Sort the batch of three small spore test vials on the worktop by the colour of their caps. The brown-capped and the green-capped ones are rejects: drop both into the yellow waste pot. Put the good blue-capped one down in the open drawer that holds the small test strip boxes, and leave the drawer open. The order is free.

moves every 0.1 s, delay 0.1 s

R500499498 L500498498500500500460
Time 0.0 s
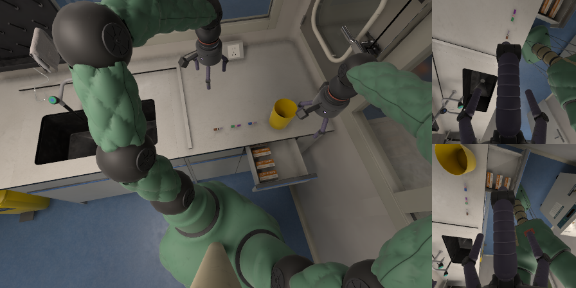C567 R583654336500600500583500444102e579558256 L494651383500600500583500444102e455554313

L501503498500500500460
L501510498500499500460
L503525498500498500460
L504541498500496500464
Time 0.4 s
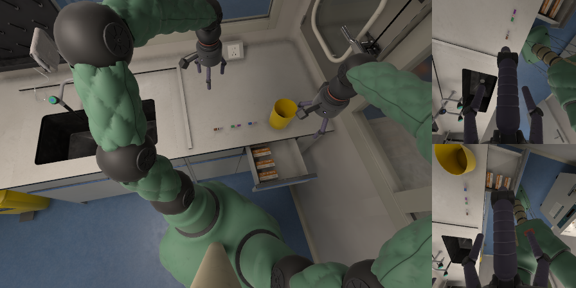C567 R583654336500600500583500444102e579558256 L495656384500600500583500445057e456555314

L506555498500495500500
L506564497500494500500
L507568497501494500500
L506570497501493500500
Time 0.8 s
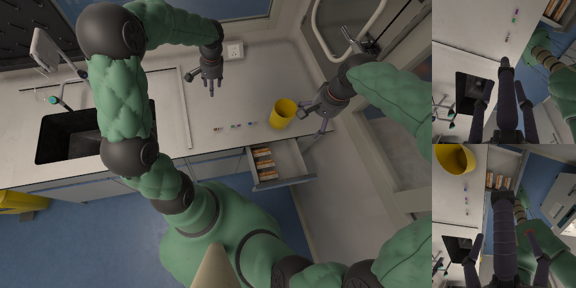C567 R583654336500600500583500444102e579558256 L496673383500600499586500450051e459561323

L507570497501493500500
L507570497501493500500
L507570497501494500500
L507570497501494500500
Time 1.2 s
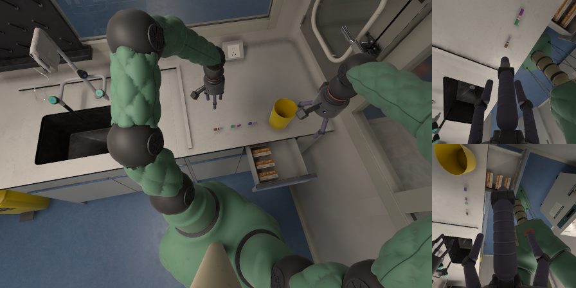C567 R583654336500600500583500444102e579558256 L498696383500600499590500456051e464571334

L507570497501494500500
L507570497501493500500
L507570497501493500500
L507570497501493499500
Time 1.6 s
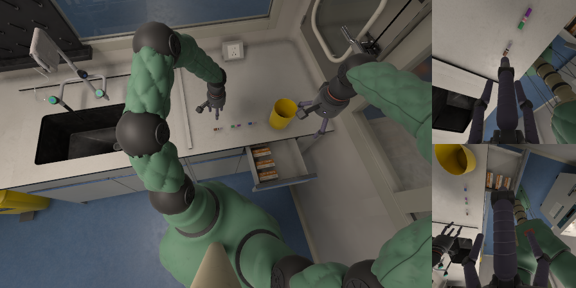C567 R583654336500600500583500444102e579558255 L501719382500600499593500463051e469586344

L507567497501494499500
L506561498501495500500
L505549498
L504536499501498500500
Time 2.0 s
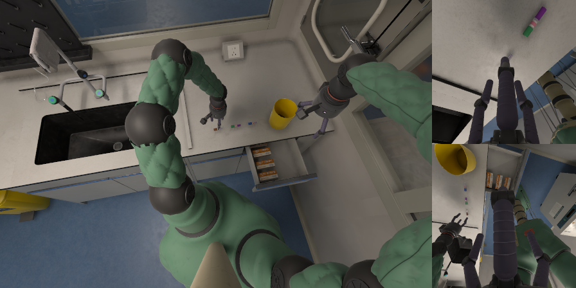C567 R583654336500600500583500444102e579558255 L503741382500600499595500468051e472602350

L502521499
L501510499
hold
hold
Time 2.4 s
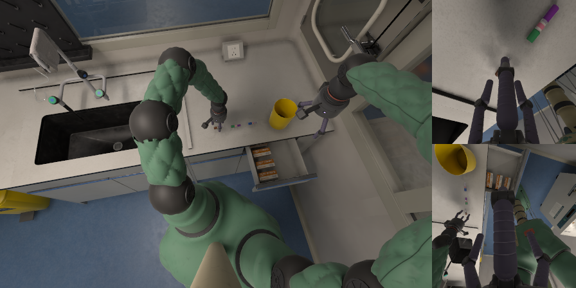C567 R583654336500600500583500444102e579558255 L503745382500600500595500469051e473607352

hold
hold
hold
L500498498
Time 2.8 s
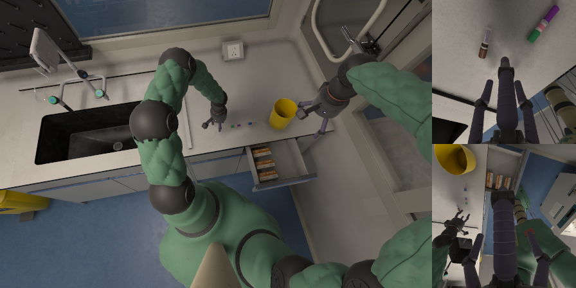C567 R583654336500600500583500444102e579558255 L503745382500600500595500469051e473607352

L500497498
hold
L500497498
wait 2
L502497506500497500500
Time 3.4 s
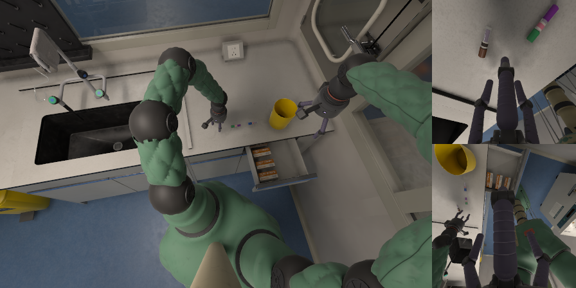C567 R583654336500600500583500444102e579558255 L503744382500600500595500469051e473607352

L504496516500492500500
L507494531500486500500
L508494540500483500500
L508493539501484500500
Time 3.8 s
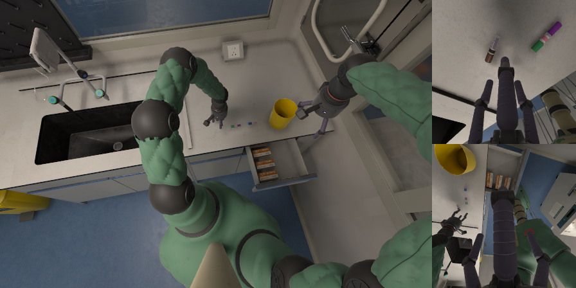C567 R583654336500600500583500444102e579558255 L505743392500600500598500483051e474608354

L506494530500488500500
R500498498 L504496517
hold
hold
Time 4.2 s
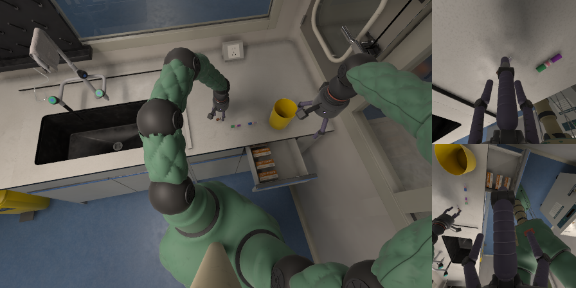C567 R583654336500600500583500444102e579558255 L506743397500600499600500490051e476611355

L501498500501499500500
hold
hold
hold
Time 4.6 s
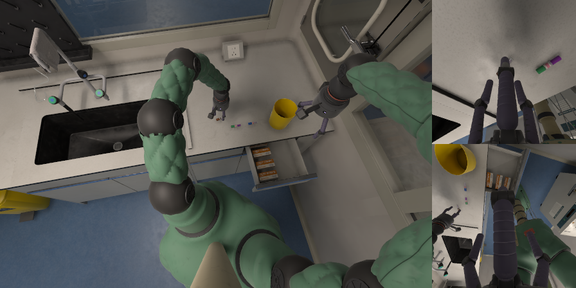C567 R583654336500600500583500444102e579558255 L506743398500600500600500491051e476611355

L500502500500501500500
L500508501500502500500
L500516501500503500500
L500520502500503500500
L500519501
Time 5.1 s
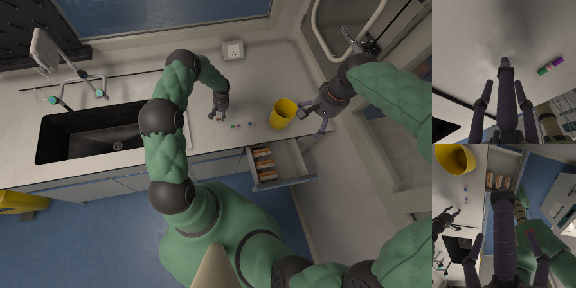C567 R583654336500600500583500444102e579558255 L506747398500600500599500489051e476615357

L500514500
hold
hold
hold
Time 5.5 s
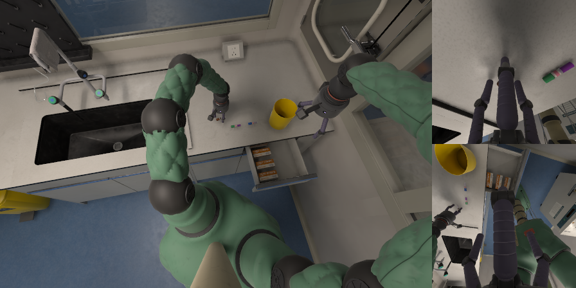C567 R583654336500600500583500444102e579558255 L506751399500600500599500488051e477618357

hold
L500499499501501501463
hold
hold
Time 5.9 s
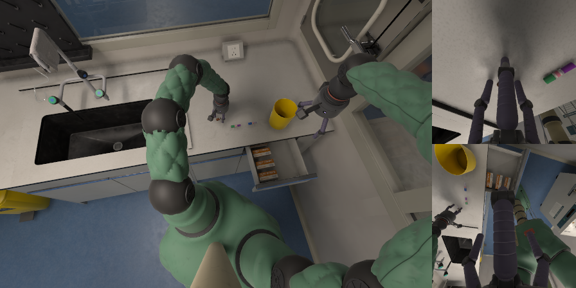C567 R583654336500600500583500444102e579558255 L506751399500600500599500487051e477618357

L501498499500500500500
hold
hold
hold
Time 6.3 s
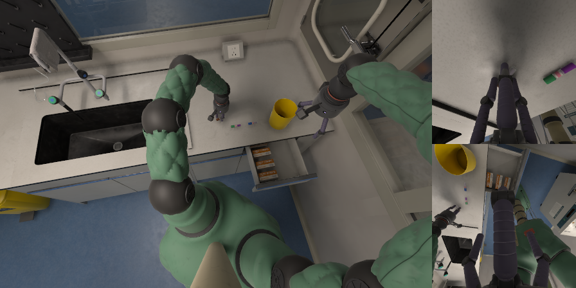C567 R583654336500600500583500444102e579558255 L506751399500600500599500487019e477618357

hold
hold
L500498498500500500495
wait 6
L500491499
L503481499
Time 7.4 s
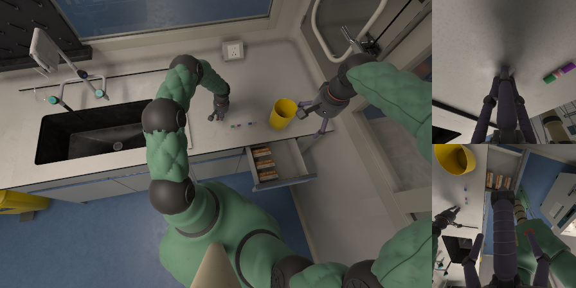C567 R583654336500600500583500444102e579558255 L506750399500600500599500487018e477618357

L511466498501500498500
L522454497501500495500
L536448495501500493500
L548448494501500490500
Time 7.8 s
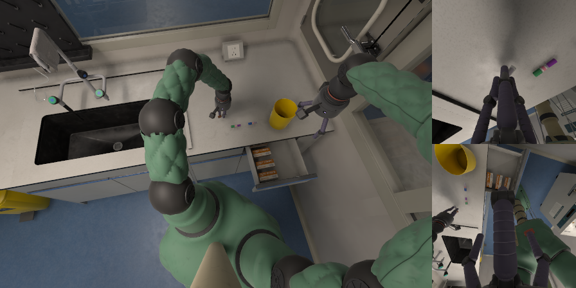C567 R583653336500600500583500444102e579558255 L514737398505600502599496487018e478608355

L557451494500500489500
L561454493501500488500
L563456493501500488500
L564457493501500488500
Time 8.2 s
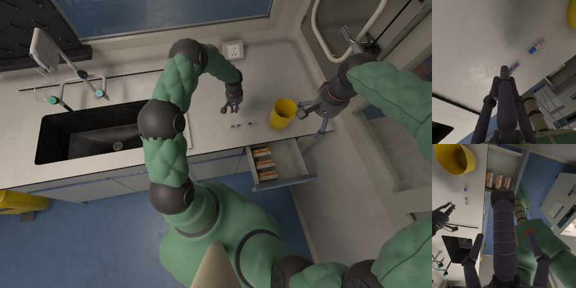C567 R583654336500600500583500444102e579558255 L530725397515599502598486487018e483599351

L565458493501500487500
L566461493501500487500
L569468493501500487500
L572475493501500488500
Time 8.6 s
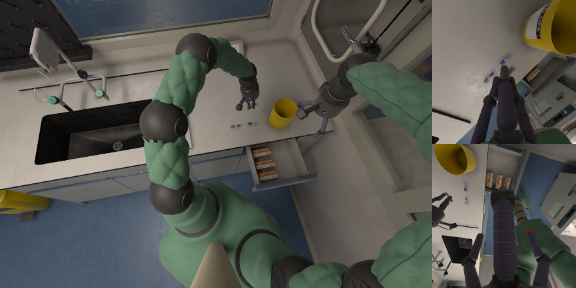C567 R583654336500600500583500444102e579558255 L553712395529596504595471487018e489593348

L574486492501500488500
L574495492502500488500
L569502493501500490500
L561506493501500493500
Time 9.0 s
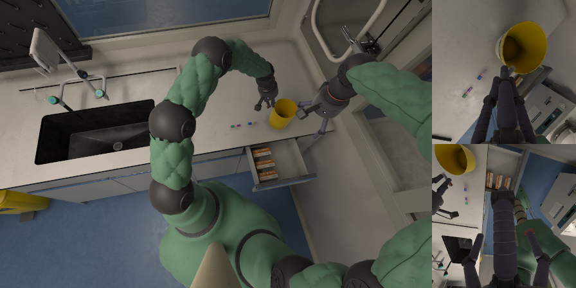C567 R583654336500600500583500444102e578558255 L576710393540592505591461487018e499596347

L547506495
L533505495
L518502497
hold
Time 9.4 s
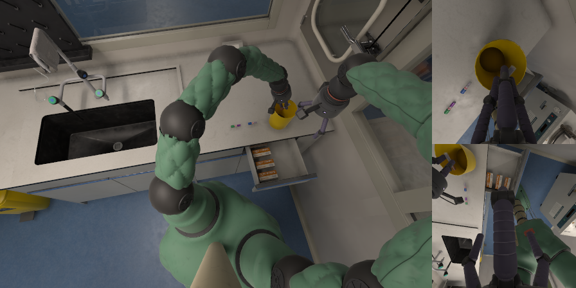C567 R583654336500600500583500444102e578557255 L586712392542591505590459486018e507601346

L502499499
hold
hold
hold
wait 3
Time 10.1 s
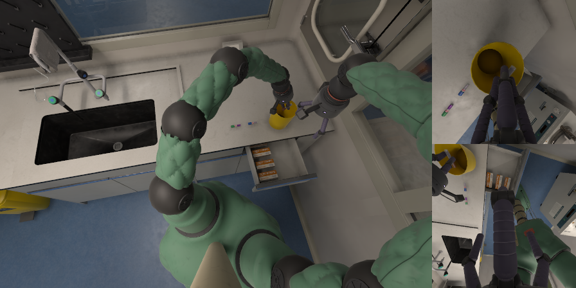C567 R583654336500600500583500444102e578557255 L587712392542591505590459486018e507602346

hold
L499499500500500500532
hold
hold
L499498499
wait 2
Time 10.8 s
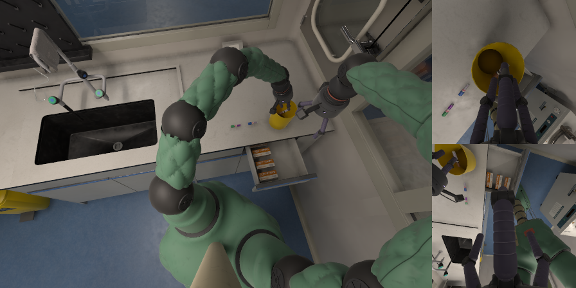C567 R583654336500600500583500444102e578557255 L587712392542591505590459487051e507602346

hold
hold
hold
hold
